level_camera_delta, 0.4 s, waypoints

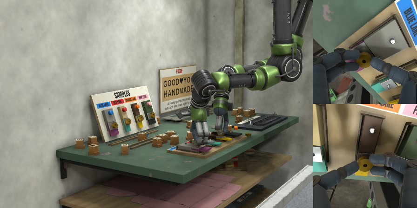R 249 398 1721, 2 100 6, 33 -7 94, 16, tips 0 -18 128, 12 15 129, -12 16 129. L 146 398 1572, 1 100 -7, -23 7 97, 16, tips 0 17 128, 12 -16 130, -12 -16 130. Base. Camera 435, 0 16 99, 100 1 0

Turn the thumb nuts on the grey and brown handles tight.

R499501498498556502485t500506497i500495498m500495498 L500501501502549499485t500492496i500507498m500506498 B500500500
